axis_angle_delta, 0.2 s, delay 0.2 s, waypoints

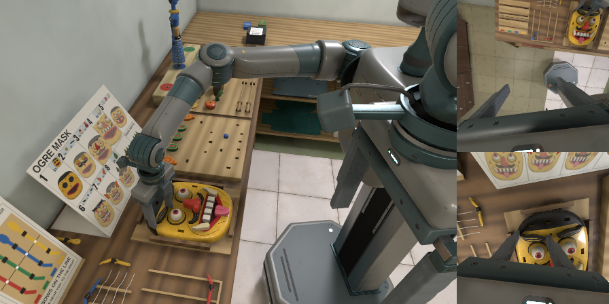R 693 45 30, 0 0 -100, -54 -84 0, 71. L 377 436 468, 0 0 -100, 0 -100 0, 128. Base. Camera 564 604 795, -9 -73 -68, -99 11 2

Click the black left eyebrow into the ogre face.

right position: 0.0 -0.2 1.4; rotation: 0.03 -0.10 0.99 0.5
left position: 0.0 0.1 0.1; rotation: 0.65 -0.76 0.00 0.1
base: 0.0 0.0 0.0
